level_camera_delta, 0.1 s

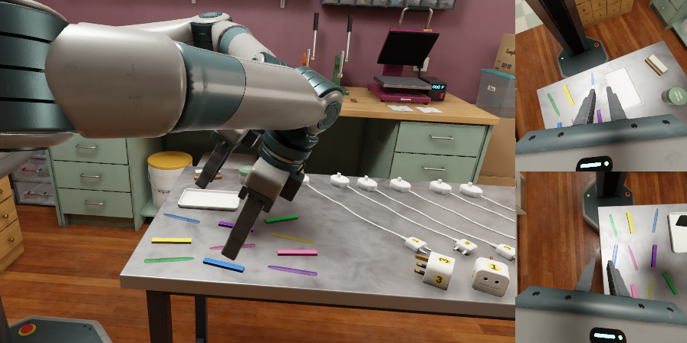R -20 349 515, -35 93 9, 27 0 96, 28. L -95 340 741, -46 87 15, 30 0 95, 26. Camera 434, 2 40 92, 100 -5 0

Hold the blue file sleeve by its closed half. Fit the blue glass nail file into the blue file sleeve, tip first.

R501533538502504506500 L483539476502504508500
